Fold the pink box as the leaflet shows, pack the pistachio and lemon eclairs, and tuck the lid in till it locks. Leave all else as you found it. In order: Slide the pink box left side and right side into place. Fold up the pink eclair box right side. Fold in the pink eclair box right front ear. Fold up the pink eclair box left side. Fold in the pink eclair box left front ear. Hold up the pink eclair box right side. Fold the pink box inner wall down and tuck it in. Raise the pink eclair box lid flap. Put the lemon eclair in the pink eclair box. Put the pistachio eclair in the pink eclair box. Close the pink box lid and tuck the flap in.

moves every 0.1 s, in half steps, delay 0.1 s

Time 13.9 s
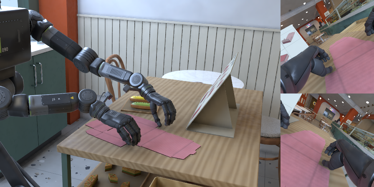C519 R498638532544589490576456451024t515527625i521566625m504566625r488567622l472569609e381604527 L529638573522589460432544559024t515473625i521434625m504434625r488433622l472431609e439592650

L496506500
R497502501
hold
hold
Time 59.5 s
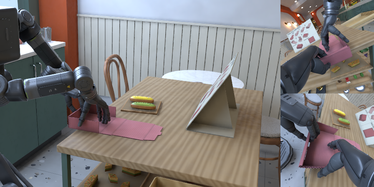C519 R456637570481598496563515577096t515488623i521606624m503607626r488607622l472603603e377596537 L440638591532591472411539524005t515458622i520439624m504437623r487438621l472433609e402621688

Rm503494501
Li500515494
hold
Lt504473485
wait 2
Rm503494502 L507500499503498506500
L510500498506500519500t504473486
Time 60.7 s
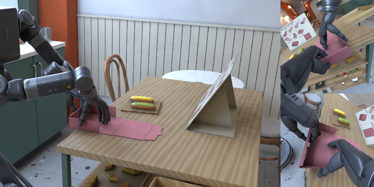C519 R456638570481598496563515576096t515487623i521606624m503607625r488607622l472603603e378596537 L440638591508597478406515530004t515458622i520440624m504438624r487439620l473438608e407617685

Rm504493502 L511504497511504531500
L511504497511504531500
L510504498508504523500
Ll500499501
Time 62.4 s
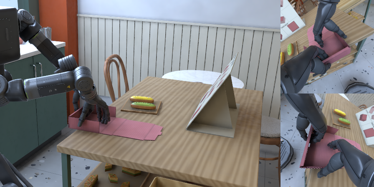C519 R456638570481598496562515577096t515487623i521606624m504606625r488607622l472603603e378596537 L441638590479597489408484535005t516459622i521441623m504439624r487440620l472437609e413613678

Rm501497502 L503506499507504522500r501502500l500501500
L503506499506502514500
Rm500497502
hold
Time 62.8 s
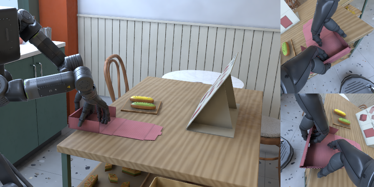C519 R456638570481598496562515577096t515487623i521606624m504606625r488607622l472603603e378596537 L441638590470595492410475536005t516460622i521441623m504439624r488441621l472438609e415611676

hold
Rm500497502
Rm500498502
hold
hold
hold
hold
hold
hold
Rm500499501
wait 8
Rm500499502
Lt503471484i499512496m500501499r500501500l500499500
hold
Rm500500501
R493514496t500505501i500492501m500495500r500494500l500495503
R493504496t500511501i500486501m500489500r500489500l500491505 L500504500
R494484494t500513501i500486500m500487500r500489500l500490505
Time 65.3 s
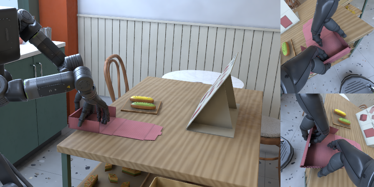C519 R455637570479598496562516577087t515495624i521594626m504601625r488598622l472596607e378596537 L441638590470595492410475536005t515460622i521441623m504439623r488440621l472437609e415611676

R495460493t500501501i500489500m500486501r500489500l501490503 L500502500
R500434491i500488500m500488500r500489500l501490502 L498502499
R502424488i500495500m500488500r500489500l500495501e516460486
R516428483501510498500t500498500i500495500m500489500r500490500l499500499 L498500499500500500500
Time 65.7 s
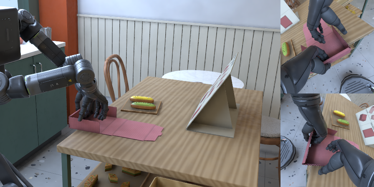C519 R455627568478597494561519577075t515494625i521582625m504586625r488586622l474583611e380591535 L442638590470595492410475536005t515459622i521440623m504438623r488440621l472437609e415611676

R535444478505528491500t500507501i500497500m501500500r500495500l499500498 L501500498499500497500t504469484i499514495m500504499r500504498l500502500
R554460470509544487500t500524502i500488499m500499499r500497500l499500498 L506500497498500492500
R569468464509552482500t500502499i500499500m500497500l499503498 L514500494494502486500
R575474465510554481500t500500498i500502500l500500499 L522500493492502480500i500515495l500502500
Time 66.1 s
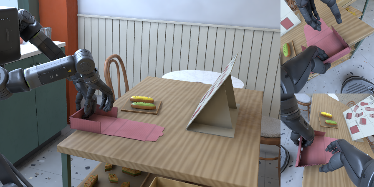C519 R465619563485599504580510560055t515508626i521575625m504582625r488580622l472583609e381587533 L444638589475596490409480536005t515459623i520440624m504439623r487440621l472438609e415611676

R577478466510556481500t500500498l500499500 L526500494493502478500
R579480467510556481500t500508499 L526500494493502478500e501498512
R580478465510556481500t500505500i500499500 L527500492492502477500i499517494l500499500e501498512
R562482474507544483500t501517499i500491499m500495499 L524500493492500477500
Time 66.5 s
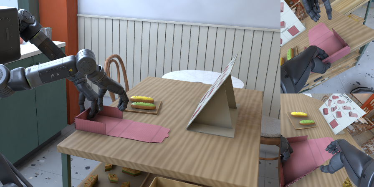C519 R483614555502599515597495522054t515510624i521578625m504579625r488580622l472582609e383585536 L450638587492598484408498539004t515457622i520439625m504438624r487439621l472439609e415611679

R532490487504524488500t500503500i500501500m500501500 L524500493492500477500t503472485
Rt500506500i500499500m500499500 L524500493494502477500
Rt499497500i500505500m500503500 L525500491494502477500t503474485i500519492m501505498l500501500
Ri500502500m500501500 L519498494494500481500
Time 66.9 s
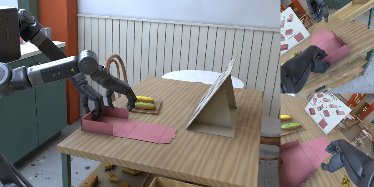C519 R486613555507599515598491516046t515516624i521577625m504578625r488580622l472582609e383585536 L455638585505598480409512539003t516456622i520438625m504438624r487439621l472439609e414612680

R498498499 L510498498
L502498501
Lt502475487i500521492
hold
hold
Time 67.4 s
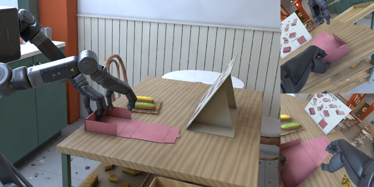C519 R486613554507599515598491516049t515515624i521579625m504579625r488580622l472582609e383585536 L457638585509597479409517539003t517456622i522437625m505438624r487440621l473439609e413613681

hold
R496498503 L496498500
R495498502 L494496499
L494496499
hold
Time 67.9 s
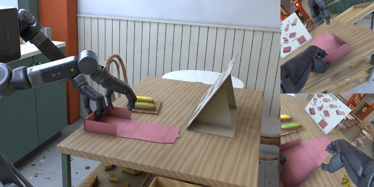C519 R485614554507599515598491516049t515515624i521579625m504579625r488580622l472582609e383586536 L456638585509597479409517538003t517456622i522437625m505438624r487440621l473439609e413613681

Lt500476487i498521491m500506497
hold
hold
R496496503
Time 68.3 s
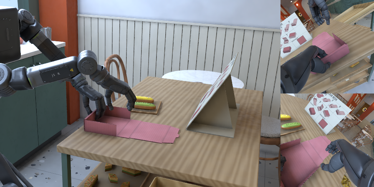C519 R485614554507599515598491516049t515515624i521579625m504579625r488580622l472582609e383586536 L456638585509597479409517539003t516456622i520437625m505438624r487440621l472439609e413613681

R493496501500502500500 L496498500 B501499501
R491498500 L493498501500502500500 B502499502
R488498496 L491498500 B503498504
R487500495500502500500 L489498499500502500500 B504498505
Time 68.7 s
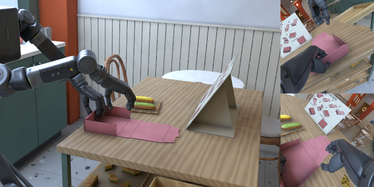C519 R485613554507599515598491516049t515515624i521579625m504579625r488580622l472582609e383587535 L456638585508597479409516539003t516456622i520437625m505438624r487440620l472439609e413613681

R484498496 L487498500501502498500 B506497506
R480498496500504500500 L483498498501504498500 B507497507
R478498495500504500500 L482498500500504500500 B508496509
R474498493500504500500 L479498498500504500500 B508495510
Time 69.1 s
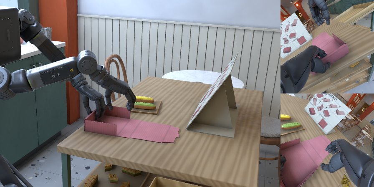C519 R485613555507599515598491515049t515515624i521579625m504579625r488580622l472582609e384589531 L456638585509597479409517539003t516456622i520437625m505438624r487440620l472439609e413613680

R472498492500504500500 L476498498500504500500t500477488i500522491l500499500 B509495511
R470498493500504500500 L475498496500506500500 B510495512
R467498494500506500500 L474498498500506500500 B512494513
R465498493499506502500 L474500498500506500500 B512494514
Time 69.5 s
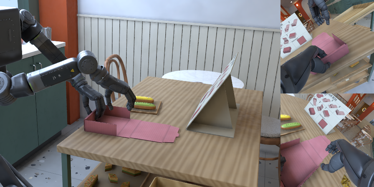C519 R485613555507599515598491516049t515514624i521579625m504579625r488580622l472582609e386592526 L456638585509597479409517539003t516456622i519437625m505438624r487440620l472439609e413614680

R464496490502506501500 L470498497500506500500 B513493514
R460498490502506501500 L467498498500506500500e498502508 B514493515
R460498490500506500500 L467498498500506500500 B514493516
R457500491499506502500 L468498496500508500500 B514493517
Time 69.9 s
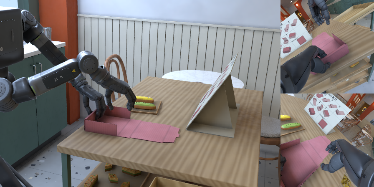C519 R485614554507599515598491515049t515514624i521579625m504579625r488580622l472582609e389596519 L456638585509597479409517539003t515456622i519437625m505438624r487440620l472439609e414615680

R457498491499508502500e469510472 L465498497500508500500 B515492518
R456498490500508500500 L465498497500508500500 B516492517
R456498488500508500500 L463498496500508500500 B516492518
R456498490500506500500 L465498497500508500500 B516492518
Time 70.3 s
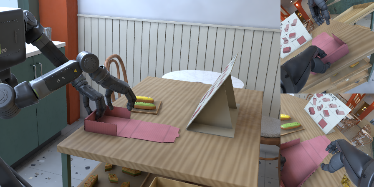C519 R485614554507599515598491515049t515514624i521579625m504579625r488580622l472582609e393598511 L456638585509597478409517539003t515456622i519437625m505438624r487440620l472439609e415616680

R455498492500506500500 L462498498500508500500 B516491518
R453498491500508500500 L462498498501506498500t500477488i501523490r500503499l500501500 B516491518
R454498489499508502500 L463498496501508498500 B516492519
R456496490500508500500 L463498496500508500500 B516492519
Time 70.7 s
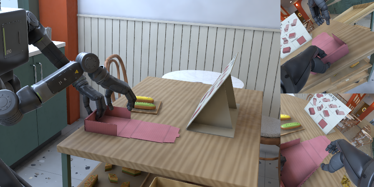C519 R485613554507599515598491515049t515514624i521579625m504579625r488580622l472582609e398601505 L456638584509597479409517539003t515456622i519437625m505438624r487440621l472439609e415617680

R456498490500506500500 L464498499500508500500 B516492518
R457498491500506500500 L465498497500508500500 B515492517
R456498488499506502500 L463498496500508500500 B515492517
R457498491499508502500 L465498497500506500500t499478488r501503499l500499500e496500507 B515492517
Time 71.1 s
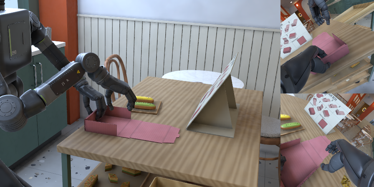C519 R486613554507599515598491516049t515514624i521579625m504579625r488580622l472582609e403603499 L457638585509597479410517539003t515456622i519437625m505438624r487440621l472439609e415618679

R459498492500508500500 L467498498500506500500 B514493516
R463498494500506500500 L471498498500506500500 B513493515
R463498494500506500500 L469498499500506500500 B513493515
R465498493 L471498498500506500500t500478489l500501500 B512494514
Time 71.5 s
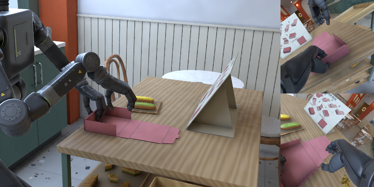C519 R486613554507599515598491515049t515514624i521579625m504579625r488580622l472582609e408604494 L457638585509597479409517539004t515456622i519438625m505438624r487440621l472438609e416619679

R468498492500504500500 L474498498500506500500 B511494513
R469498495499506502500 L476498498500506500500 B511495512
R471496496 L476498498 B510495511
R475498496500504500500 L480498499500504500500 B509496510
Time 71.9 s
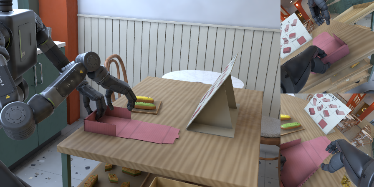C519 R486613554507599515598491515049t515514624i521579625m504579625r488580622l472582609e413604490 L457638584509597479409517539004t515457622i519438625m505438624r487440621l472439609e416619679

R479498498500504500500 L481498501498504499500 B508495509
R480498496 L484498500500504500500 B507496508
R484498496 L487500500 B505497506
R486498497500502500500 L489498499500502500500 B504498505
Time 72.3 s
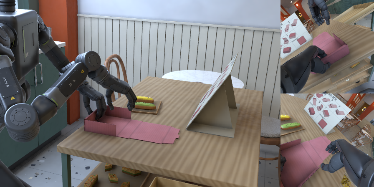C519 R486614554506599515598491516049t515514624i521579625m504579625r488580622l472582609e415604488 L457638584509597479409516539004t515457622i519438625m505438624r487440621l472439609e416620679

R490498502 L490498502 B503498504
R493498501 B502499502
hold
hold
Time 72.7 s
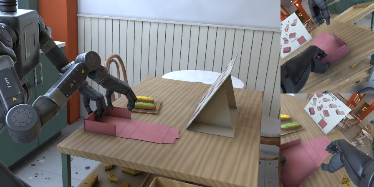C519 R486613554506599515598491515049t515514624i521579625m504579625r488580622l472582609e416605487 L457638584509597479409516539004t515457622i519438625m505438624r487440621l472439609e416620679

hold
R543510505500506504500t500504500i500496500m500496500r500496500l500496500
R588524506499512511500t500505500i500498500m500499500r500495500l500495500
R616532508500516513500t501517497i500492499m500496499 L501500503
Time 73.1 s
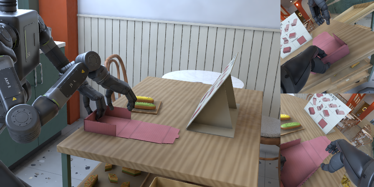C519 R490615554505599515599493513046t515516624i521577625m504577625r488578622l472579609e421605491 L456638584509597479409517539004t515457622i519438625m505438624r487440621l472439609e415620679

R619534507500518513500t500501500i500499500m500500501
R616532508500518513500t501511498i500493499m500495499 L499500502
R617532506500518513500t500494502i500501501m500499501
R617532506499516511500t500495501m500499500
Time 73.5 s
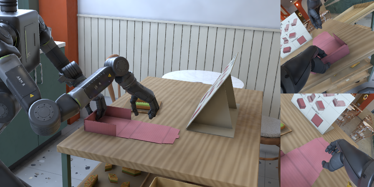C519 R513622555496599515600504502031t516526623i521571625m504574625r488575622l472577609e434602504 L457638585509597479409517539004t515457622i519438625m505438624r487440621l472439609e415620679

R615534505499516511500 L499500502
R608536506498516512500
R593536504500514513500 L499500502499500497500
R562542503500508516500 L495500502497500489500
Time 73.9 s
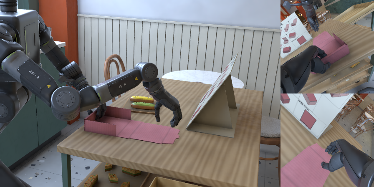C519 R536630556487598516598515491039t515520624i521574626m504574625r488575622l472577609e447593520 L457638585509597479409517539004t515457622i519438625m505438624r487440621l472439609e415620679

R529544502501502519500 L492502502493500478500
R506536501502500517500 L489502503491500470500
R500522500501498512500 L487504502489500465500
R498510499 L488504501490500468500t500479490
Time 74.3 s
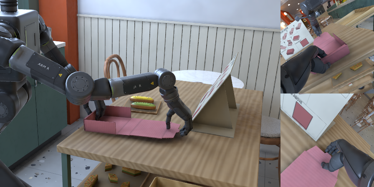C519 R540637556476596517596526490040t515519624i521574626m504574625r488575622l472577609e452587529 L456639585523594474413531537004t515456622i519438625m505438624r487440621l472439609e408622683

R496504500499500502500 L490504502490500472500
R482500504 L495502502495500484500
R470498509 L497500501498500492500
R463500510500500496500
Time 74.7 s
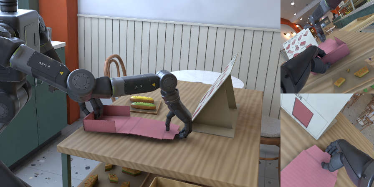C519 R537638557475595517596527490041t515520624i521577626m504574625r488575622l472577609e451589527 L455639585536588469419546536004t515456622i519438625m505438624r487440621l472438610e402623685

R466500509500502491500 L500500500500500500500
R471504507498504478500i500497499 L500498500503500506500
R480506508495504468500t500499500i500495499 L504498500506500514500
R484508505494504460500i500493499r499499499e451552456 L510496498508498523500e542492484
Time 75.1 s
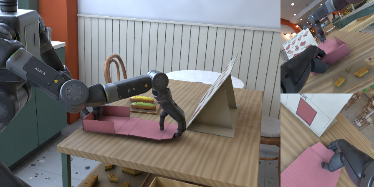C519 R533638558485598516598517488042t515520624i521579626m504575625r488576622l472577609e444599521 L455639585533589470417543536004t515456622i519438625m505438624r487440621l472438610e404623684

R486508506495504459500t500503500i500496500l500496500 L513496498509498525500e550490479
R486508506497506460500t501510498i500494499m500497499r500498500 L513496498510498528500e549488476
R485506508497506460500t502515497i499490499m500496499 L511496497510500528500
R485502508495506459500t502514497m500496499r500498500 L508498498508500520500
